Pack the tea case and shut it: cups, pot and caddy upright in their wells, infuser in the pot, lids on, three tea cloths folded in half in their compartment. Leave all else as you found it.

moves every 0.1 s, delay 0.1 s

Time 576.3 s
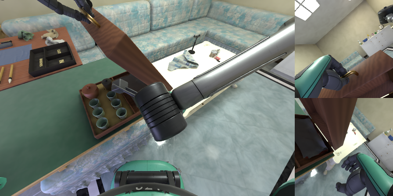C555 R513580288499600499554501584045t515517624i521577626m504577625r488577621l472579609e577501286 L459520327553577536436564458000t516462625i520449625m504447624r488445621l473448609e389564258 E500542

L480516487
L481516487499500499500
L481516488500500499500
L481517488
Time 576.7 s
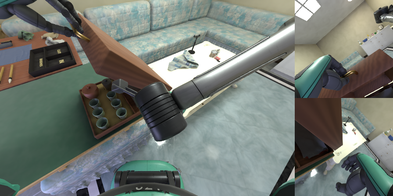C555 R513580288499600499554501584045t515517624i521577626m504577625r488577621l472579609e577501286 L452526322554576536437565458000t516462625i520449625m504447624r488446621l473448609e388571248 E500542

L482518488499500498500i500510497
L482519488
L483518489499500499500m500503498
L486517490i498511495
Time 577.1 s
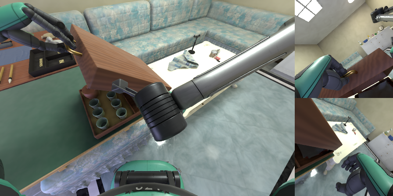C555 R513580288499600499554501584045t515517624i521577626m504577625r488577621l472579609e577501286 L445534317556574537438567459000t516462625i521449626m504447624r488446621l472448609e391580239 E500542

L488515491499500499500
L489513492
L491510493499500499500i500509496m500501499
L494507495
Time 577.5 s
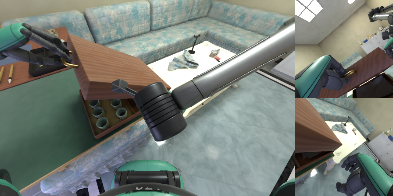C555 R513580288500600499554501584045t515517624i521577626m504577625r488577621l472579609e577501286 L438542313557573538439568459000t516462625i520449625m504448624r488446621l472448609e395585232 E500542

L496504497
L497502498
hold
hold
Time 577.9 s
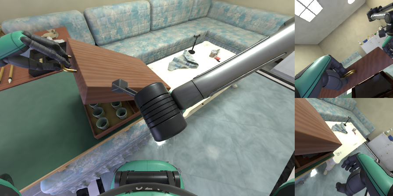C555 R513580288500600499554501584045t515517624i521577626m504577625r488577621l472579609e577501286 L437544312557573538439568459000t516462625i522449625m504447623r488446621l472448609e397587230 E500542

L500498499
L499498499
L498499499
L496501499
L493504498500499499500
L492507496
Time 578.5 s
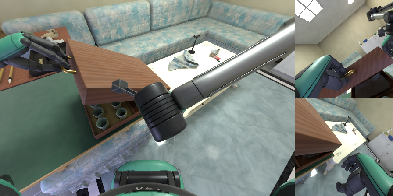C555 R513580288500600499554501584045t515517624i521577626m504577625r488577621l472579609e576501286 L436545312557573538439568459000t517462625i522449625m504447623r488446621l473448609e397587229 E500542

L491510495
L489513494499500499500
L488516493
L488518493499500499500
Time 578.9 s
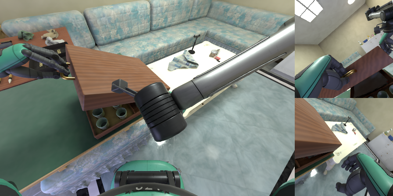C555 R513580288500600499554501584045t515517624i521577626m504577625r488577621l472579609e576501286 L433551310557572538440569460000t517462625i522449625m504447623r488446621l473448609e400590226 E500542

L488519493500500498500
L488520493t501477491i498509497m500502500
L488521493
L489521493499500499500
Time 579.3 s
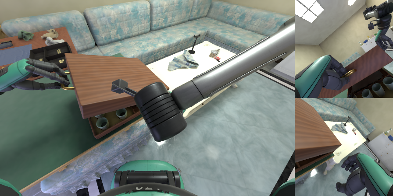C555 R513580288500600499554501584045t515517624i521577626m504577625r488577621l472579609e576501286 L428560307558571539441570461000t517462625i522449626m504447624r488446621l473448609e406594220 E500542

L490521493
L490521494499499498500t501477490
L491521494
L491522494499500499500
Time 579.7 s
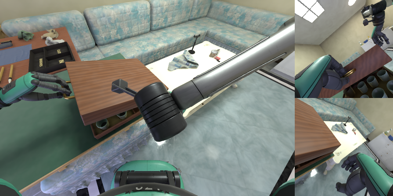C555 R513580288500600499554501584045t515517624i521577626m504577625r488577621l472579609e576501286 L425569304559570540442572461000t516462625i521449626m504448624r488446621l472447609e410596215 E500542

L492522495
L492522495499500499500
L493522495499500498500
L494521495
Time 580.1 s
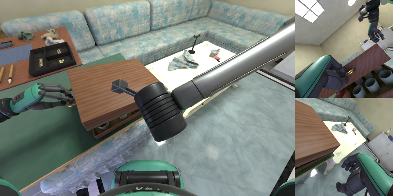C555 R513580288500600499554501584045t515517624i521577626m504577625r488577621l472579609e576501286 L423578303560569541442572462000t516461625i521449626m504448624r488446621l472447609e414597211 E500542

L494520496499500499500
L495518496499500499500
L496515497
L497514497499500499500
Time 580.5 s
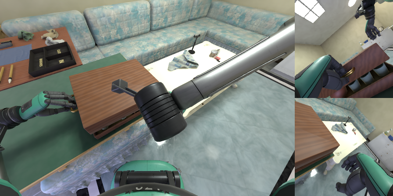C555 R513580288500600499554501584045t515517624i521577626m504577625r488577621l472579609e576501286 L421588302561568541444573462000t516461625i521449626m504448624r488446621l472447609e418598208 E500542

L497512497
L497511498
L497509498
L498508498499501499500l501504499
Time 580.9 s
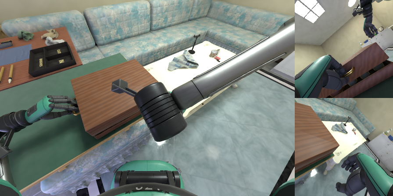C555 R513580288500600499554501584045t515517624i521577626m504577625r488577621l472579609e576501286 L420593301561567542444574463000t515461625i521449626m504448624r488446621l472447609e419599208 E500542

L498506498
L498505498
L498504498498500499500
L498503498t502478491l502505498
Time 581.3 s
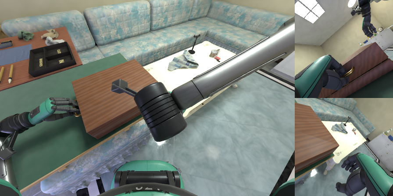C555 R513580288500600499554501584045t515517624i521577626m504577625r488577621l472579609e577501286 L420596301561567542444574463000t515461625i521448626m504448624r488446621l471447610e420599207 E500542

L498503498
hold
L499503498
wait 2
L498502499t501489496i499505498r500502499l501502499
L497502499496500498500t500501500i500501500m500501500r500501500l500501500
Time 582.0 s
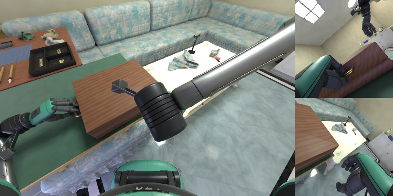C555 R513581288499600499554501584045t515517624i521577626m504577625r488577621l472579609e576501286 L420597301561567542444575464000t515460624i521448626m504448624r488445621l471447610e420599207 E500542

L497502499i500499500m500499500r500499500l500499500
Lt500502500i500499500m500498500r500499500l500499500
Lt500502500i500500499m500498499r500499499l500498500
Lt500503500i500497500m500498499r500498499l500498500
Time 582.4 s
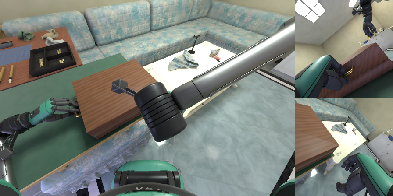C554 R513580288499600500554501584045t515517624i521577626m504577625r488577621l472579609e576501286 L419597301562567541445574462002t515462625i521444627m504445625r488443622l472445610e420599208 E500542

Lt500508500i500493498m500491500r500491500l500492500
Li500489496m500488500r500490499l500488499
Li500487495m500489500l500491499
Li500494499m500497500r500499500l501494499
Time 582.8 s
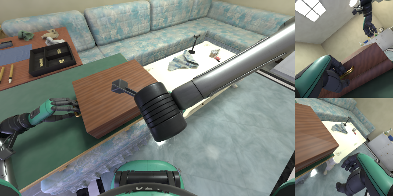C554 R513580288500600500554501584045t515517624i521577626m504577625r488577621l472579609e577501286 L419597301562567540445574461012t515467625i521441627m504440625r488437622l472439610e420599208 E500542

Li500501502m500502501r500502501l501499500
Ll500501500
Lm500502501
Lt500501500i500501500m500500501l499500500
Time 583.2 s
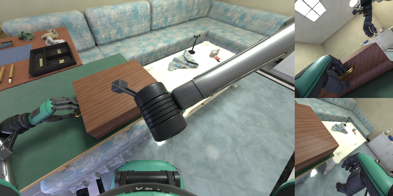C554 R513580288500600500554501584045t515517624i521577626m504577625r488577621l472579609e577501286 L419597301563567540445574461022t515471624i521433625m504435625r488434622l473432609e420599208 E500542

L498497499m500499500l500499500
L495495498t500502500i500498500m500498500r500499500l500498500
L494494497
L495494496t500502500i500498500m500498500r500498500
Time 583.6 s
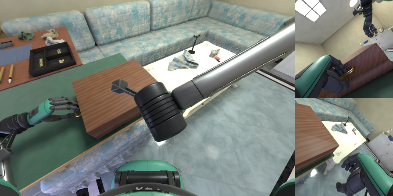C555 R513580288500600500554501584045t515517624i521577626m504577625r488577621l472579609e577501286 L418596300562567540445574461022t515472625i521435626m504435626r488434622l472432609e419599208 E500542

L495494496l500499500
L494493496t500502500i500498500m500498500r500498500l500498500
L491490495t500507500i500493500m500493500r500493500l500493500
L489487493t500502500i500498500m500498500r500498500l500498500
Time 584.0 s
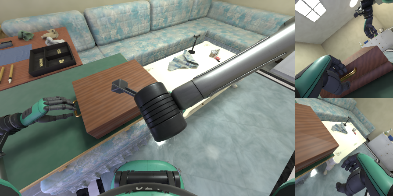C554 R513580288500600500554501584045t515517624i521577626m504577625r488577621l472579609e577501286 L416594299562567540445574461026t515474625i521433626m504433626r488432622l472430609e418598207 E500542

L487486491t500506500i500494500m500494500r500494500l500494500
L487486491t500501500i500499500m500499500r500499500l500499500
L487483489t500507500i500493500m500493500r500493500l500493500
L487481488t500501500i500499500m500499500r500499499l500499500
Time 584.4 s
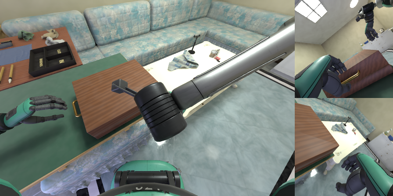C554 R513580288500600500554501584045t515517624i521577626m504577625r488577621l472579609e577501286 L410588295562567540445574461037t515479625i521427626m504427626r488427622l472424609e415596207 E500542

L488481487t500506500i500494500m500494500r500494499l500494500
L488481486t500501500i500499500m500499500r500499500l500499500
L488481487t500507500i500494500m500494500r500493500l500494500
L489481488t501501500i500499500m500499500r500499500l500499500
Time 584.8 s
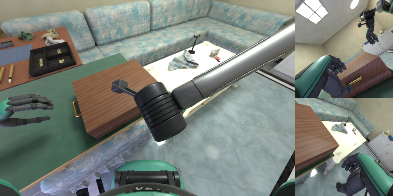C554 R513580288500600500554501584045t515517624i521577626m504577625r488577621l472579609e577501286 L405580290562567540445574461046t514483625i521422626m504422626r488422621l472420609e411595206 E500542

L492485490t501506500i500494500m500494500r500494500l500496500
L494489493t500510500i500490500m500490500r500490500l501494500
L497494496t500516500i500485500m500485500r500485500l500489498
Lt500518500i500483500m500483500r500485500l500488496
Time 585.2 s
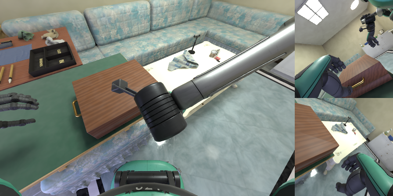C554 R513580288500600500554501584045t515517624i521577626m504577625r488577621l472579609e577501286 L401573285562567540445574461058t515489625i521416626m504416626r488415622l473414609e408593205 E500542

Lt500518498i500484498m500483499r500486500l500487495
L500500500t500511498i500490498l500490496
Lr500492500
Ll499497498
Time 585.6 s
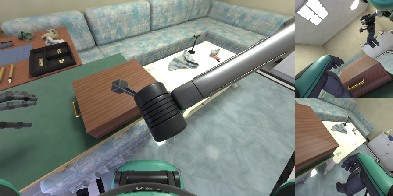C555 R513580288500600500554501584045t515517624i521577626m504577625r488577621l472579609e577501286 L401573285563567540445574461096t515511624i521396625m504396625r488397622l473399604e408593205 E500542

hold
hold
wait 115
R501500496499499498500t500496500i500504500m500503500r500503500l501504500
R503501493497499497500t500498500i500502500m500502500r500502500l501502500
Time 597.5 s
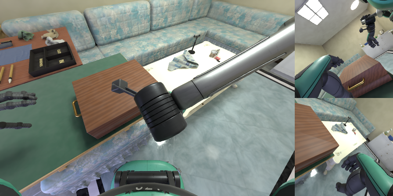C554 R513580288500600500554501584045t515517624i521577626m504577625r488577621l472579609e577501286 L401573285563567540445574461096t515512623i521395624m504394625r488393622l473399604e408593205 E500542

R503501493496500497500t500493500i500507500m500507500r500507500l501505500
R504500493496500497500t500498500i500501500m500502500r500502500l500502500
R505500494496500497500t500493500i500506500m500506500r500506500l500507500
R505501494496500497500t500498500i500502500m500501500r500501500l500502500
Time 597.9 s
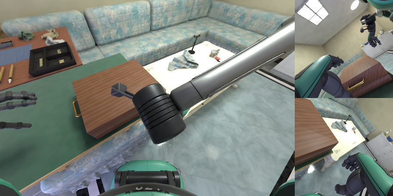C555 R515581285505600494553503585055t515512624i521582626m504582625r488582621l473584610e576501287 L401573285563567540445574461096t515512623i521395624m504394625r488393622l473399604e408593205 E500542

R504501493495500497500t500493500i500507500m500507500r500507500l500506499
R504500493495500497500t500498500i500502500m500502500r500502500l500501500
R504500494496500497500t500493500i500507500m500507500r500507500l500505498
R505501493496500497500t500497500i500503500m500503500r500503500l500502499
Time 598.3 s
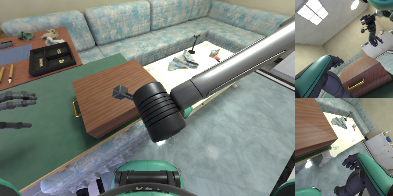C554 R517581282509599488553506584065t515507625i521587626m504587625r488588622l472590609e576501287 L401573285563567540445574461096t515512623i521395624m504394625r488393622l473399604e408593205 E500542

R505501493495500497500t500492500i500508500m500508500r500508500l500507497e498496498
R504501493495500497500t500497500i500503500m500503500r500503500l499505498e499493498
R504501493496500497500t500492500i500507500m500507500r500507500l499509496e499495499
R504501493496500497500t500496500i500503500m500503500r500503500l499506498
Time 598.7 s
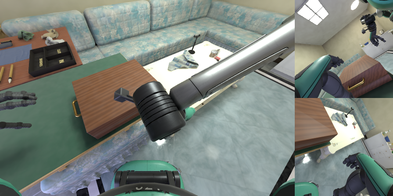C555 R519581279513597481554509584078t515500625i521594626m504594625r487594622l473592608e576500286 L401573285563567540445574461096t515512623i521395624m504394625r488393622l473399604e408593205 E500542

R504501494495500497500t500492500i500508500m500508500r500508500l500507497
R504500495496500497500t500491498i500509498m500510500r500508500l500507496
R503500496r500508500l499508496
R501500498499500500500r500505500l499506497
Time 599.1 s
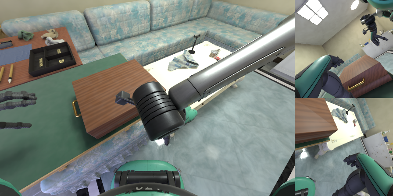C555 R521582276518595475554511583096t515490624i521604625m504604626r487603622l473599605e575500286 L401573285563567540445574461096t515512623i521395624m504394625r488393622l473399604e408593205 E500542

hold
hold
hold
hold
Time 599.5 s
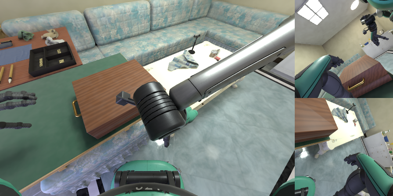C555 R521582276517595475554512583096t515488623i521606624m504606626r487607622l472604602e576500286 L401573285563567540445574461096t515512623i521395624m504394625r488393622l473399604e408593205 E500542

hold
hold
hold
hold
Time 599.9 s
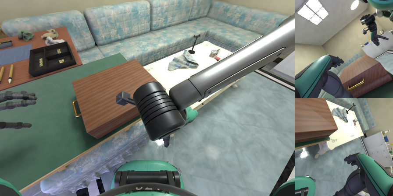C555 R521582276517595475554512583096t515488623i521606624m504606625r487607622l472604602e576500286 L401573285563567540445574461096t515512623i521395624m504394625r488393622l473399604e408593205 E500542

hold
hold
hold
hold
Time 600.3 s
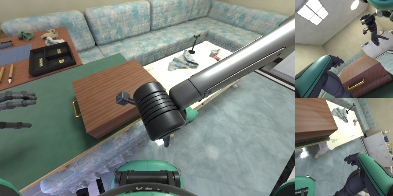C555 R521582276517595475554512583096t515488623i521606624m504606625r487607622l472604602e576500286 L401573285563567540445574461096t515512623i521395624m504394625r488393622l473399604e408593205 E500542

done
